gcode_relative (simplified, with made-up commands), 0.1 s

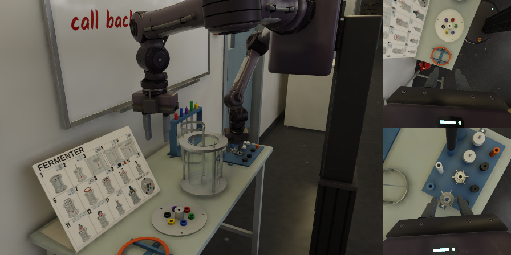R 341 -284 72, 17 -31 -93, -88 -48 0, 49. L 361 380 382, 0 0 -100, -98 -18 0, 40. Base. Camera -51 1050 691, 39 -85 -34, -91 -41 -2

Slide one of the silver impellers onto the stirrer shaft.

T1 G91 G1 X0.7 Y10.7 Z20.0 A0.3 B-0.1 C3.4 S39.1
